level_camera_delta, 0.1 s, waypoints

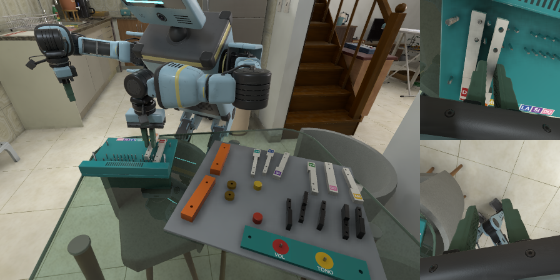R -547 343 816, 0 100 1, -61 0 79, 32. L -193 417 604, 0 100 0, -100 0 1, 11. Base. Camera 479, 1 55 83, 100 -2 0

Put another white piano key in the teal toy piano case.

R500500500500499501500 L500506501500500500497 B500500500
